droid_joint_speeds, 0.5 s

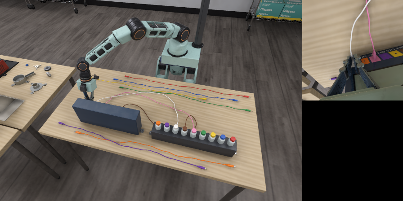R joints 36 63 -18 56 34 55 -61, 574 -462 60, 27 0 -96, 0 100 0, 11. Torso joints 330. Base. Camera 1171 133 936, -63 -19 -75, -26 96 -3

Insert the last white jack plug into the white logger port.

[-0.01, 0.11, 0.00, -0.22, -0.01, 0.08, 0.10, 1.00, 0.000, -0.001, 0.000, -0.001]
